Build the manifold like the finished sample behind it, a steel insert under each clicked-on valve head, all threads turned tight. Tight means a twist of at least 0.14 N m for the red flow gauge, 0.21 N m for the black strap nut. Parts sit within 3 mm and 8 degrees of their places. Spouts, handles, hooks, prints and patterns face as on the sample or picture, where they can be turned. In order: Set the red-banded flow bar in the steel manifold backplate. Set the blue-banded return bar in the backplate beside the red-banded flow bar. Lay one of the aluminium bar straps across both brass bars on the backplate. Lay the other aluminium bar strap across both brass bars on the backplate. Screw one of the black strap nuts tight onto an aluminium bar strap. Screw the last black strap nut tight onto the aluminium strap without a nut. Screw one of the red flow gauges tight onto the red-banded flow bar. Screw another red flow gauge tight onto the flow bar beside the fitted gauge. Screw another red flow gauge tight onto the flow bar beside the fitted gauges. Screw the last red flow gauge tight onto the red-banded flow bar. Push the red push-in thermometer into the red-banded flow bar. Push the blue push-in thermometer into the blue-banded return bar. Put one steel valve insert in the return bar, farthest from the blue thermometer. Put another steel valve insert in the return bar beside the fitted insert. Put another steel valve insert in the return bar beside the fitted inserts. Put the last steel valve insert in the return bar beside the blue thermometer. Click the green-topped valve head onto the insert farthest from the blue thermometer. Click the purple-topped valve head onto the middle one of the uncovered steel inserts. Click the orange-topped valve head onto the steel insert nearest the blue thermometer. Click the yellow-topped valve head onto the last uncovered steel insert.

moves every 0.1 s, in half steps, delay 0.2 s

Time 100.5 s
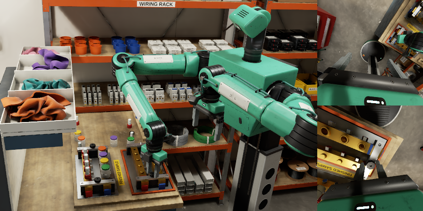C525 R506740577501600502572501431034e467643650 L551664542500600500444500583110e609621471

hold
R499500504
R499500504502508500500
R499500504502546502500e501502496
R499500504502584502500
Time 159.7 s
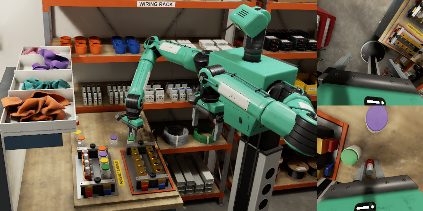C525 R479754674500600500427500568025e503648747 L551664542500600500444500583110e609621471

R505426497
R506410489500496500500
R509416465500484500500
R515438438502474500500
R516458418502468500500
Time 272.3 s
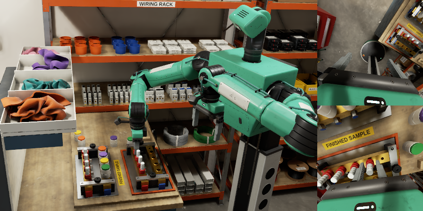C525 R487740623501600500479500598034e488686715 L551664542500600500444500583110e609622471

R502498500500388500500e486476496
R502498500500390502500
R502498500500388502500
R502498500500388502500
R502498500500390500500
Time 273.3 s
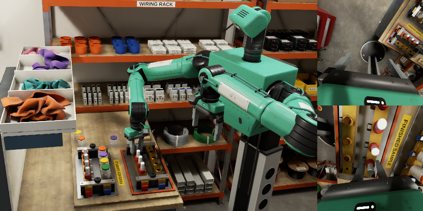C525 R487740623500600500431500428034e483676715 L551664542500600500444500583110e609621471

R502498500500388500500
R502498500500390502500e491482495
R502498500500390502500
R502498500500388500500
R504498503500388500500
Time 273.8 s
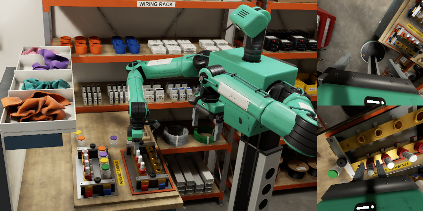C525 R487740623500600500515500401034e482673714 L551664542500600500444500583110e609621471

R502498500500388502500
R502500500500388502500
R502498500500398500500
R502498500500436500500
R502498500
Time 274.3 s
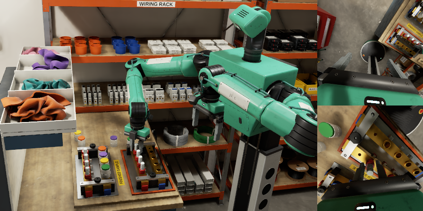C525 R487740623501600500595499470034e480669714 L551664542500600500444500583110e609621471

R502498500500496500500
R504498501500500500466
R502498500
hold
hold
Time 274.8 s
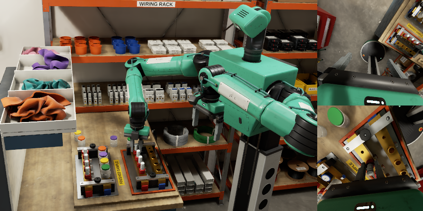C525 R487740623501600500598499481025e480668714 L551664542500600500444500583110e609621471

R504498501500508500500
R504498501500546500500
R504498501500586500500
R504498501500608498500e502508498
R502498500500610498500
R502498500500610498500
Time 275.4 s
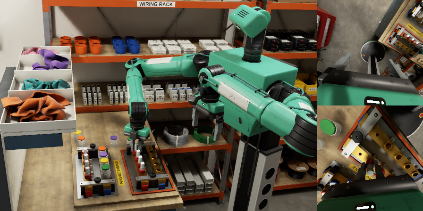C525 R487740623500600500581500442025e480670714 L551664542500600500444500583110e609621471

R502498500500612498500
R502498500500610498500
R502498502500610498500
R502498502500612498500
R502498502500612498500
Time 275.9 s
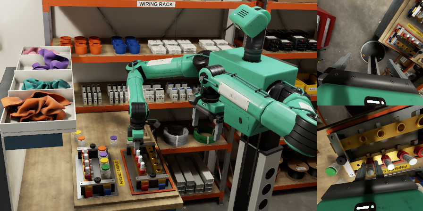C525 R487740623500600500493500400025e482674714 L551664542500600500444500583110e609621471

R502498502500612500500e504512501
R502498502500612500500
R502498502500612498500
R504498503500612498500
R504498503500610498500
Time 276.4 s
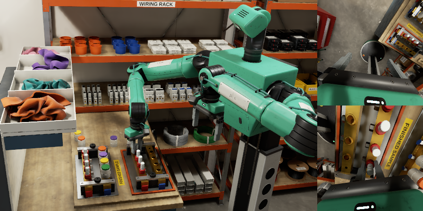C525 R487740622500600500410500456025e484678715 L551664542500600500444500583110e609621471

R504498503500610498500
R504498503500612498500e504512499
R504498503500610498500
R504498503498610498500
R504498503498610498500
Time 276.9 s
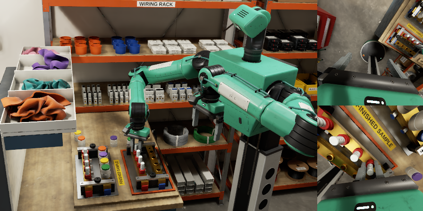C525 R486741622500600500411500545025e485681715 L551664542500600500444500583110e609621471

R504498503498610498500
R506498503498612498500
R506498503498610498500
R504498501498610498500
R504498501498612498500
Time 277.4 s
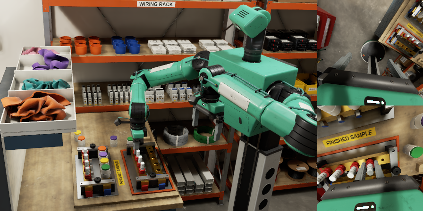C525 R486741623500600501492499600025e488686715 L551664542500600500444500583110e609621471

R504498501498612498500e512522498
R504498501498612498500
R504498501498602498500
R504498501498566500500
R504498501500524500500
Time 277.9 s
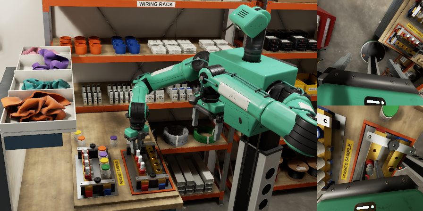C525 R486741623500600501581499559025e492692715 L551664542500600500444500583110e609621471

hold
hold
R504498501500500500510
R504498501500500500509
hold
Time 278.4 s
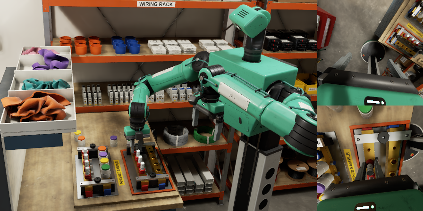C525 R487741623500600500595500532025e493695715 L551664542500600500444500583110e609621471

hold
R500498500500492500500
R500498500500454500500
R502498500500414500500
R502498500500394502500
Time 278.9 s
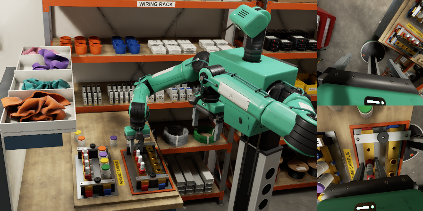C525 R487741623501600500593499538034e493694715 L551664542500600500444500583110e609621471

R504498501500390502500
R504498501500388500500
R502498500500388500500
R502498500498390502500
R502498502498390502500e486472500
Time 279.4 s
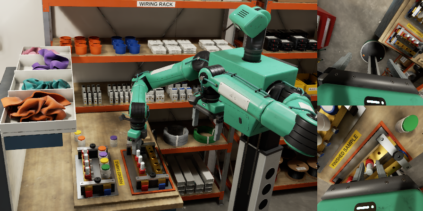C525 R487741623501600501529499596034e490689715 L551664542500600500444500583110e609621471

R502498502500390502500
R502498500500388500500
R502498500500388500500
R502498500500388502500
R502498500500390502500
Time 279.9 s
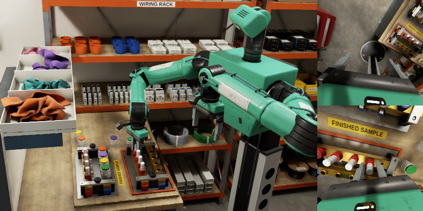C525 R487741623501600500426501567034e486682716 L551664542500600500444500583110e609621471

R502498500500390502500
R502498500500388500500
R502498500500388500500
R500498500500390502500
R502498500500390502500
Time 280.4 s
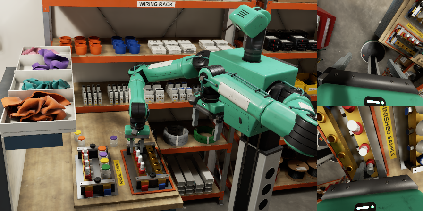C525 R487741623501600500404501471034e484677715 L551664542500600500444500583110e609621471

R502498500500388500500
R504498501500390500500e490482497
R502498500500388500500
R502498500500388502500
R502498500500388502500
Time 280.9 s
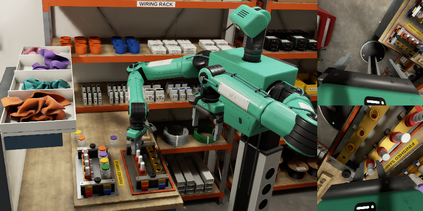C525 R487741623501600500475500403034e482673715 L551664542500600500444500583110e609621471

R502498500500390502500
R502498502500390500500
R502498502500390500500
R502498500500390502500
R502498498500394502500e491484493
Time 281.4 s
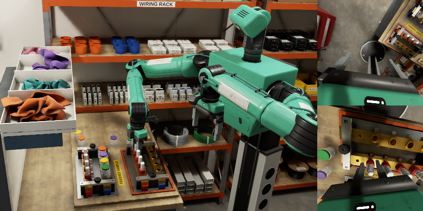C525 R487741623501600500570499428034e481670714 L551664542500600500444500583110e609621471

R502498500500434500500
R502498500500476500500
hold
R504498501500500500466
hold
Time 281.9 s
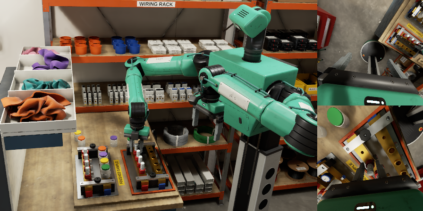C525 R487741623501600500598499481034e480668714 L551664542500600500444500583110e609621471

hold
hold
R502498500500508500500
R502498500500546500500
R502498500500588500500
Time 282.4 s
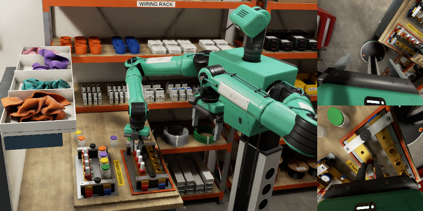C525 R487741623501600500598499481025e480668714 L551664542500600500444500583110e609621471

R502498500500608500500
R502498500500610498500
R502498500500610498500
R502498500500612498500
R500498502500612498500
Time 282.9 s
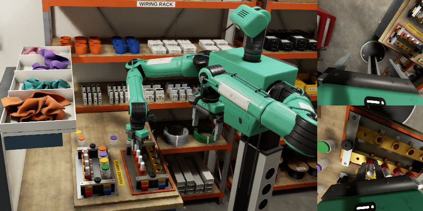C525 R487741623500600500552500414025e481671714 L551664542500600500444500583110e609621471

R500498502500612498500e502508500
R500498502500612500500
R500498502500612500500
R501498504500610498500
R501498504500610498500
